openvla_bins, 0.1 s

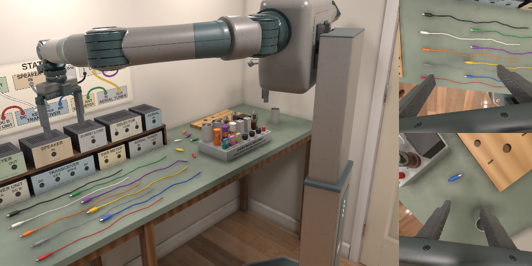R 358 -190 2015, 4 93 37, 1 -37 93, 62. L -451 -15 1241, 3 93 37, 51 -34 79, 128. Base. Camera 1577, -3 -93 -37

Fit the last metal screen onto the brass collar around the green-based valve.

139 131 140 128 128 128 123 128 128 128 128 128 128 255 128 128 128
